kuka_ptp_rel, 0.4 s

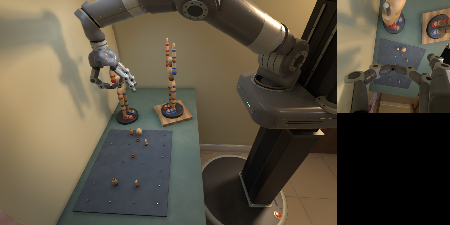R joints -25 55 -57 73 18 90 115, 714 -65 304, -2 0 -100, -99 -14 2, 7, tips 0 -18 158, 30 96 176, 0 12 160, -30 95 176. Torso joints 820. Base. Camera 432 596 692, 4 -77 -63, -100 -2 -4

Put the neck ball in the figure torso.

PTP_REL {A1 10.64, A2 -1.14, A3 0.70, A4 -12.23, A5 -8.72, A6 12.74, A7 -7.07}
GRIP(0.0)
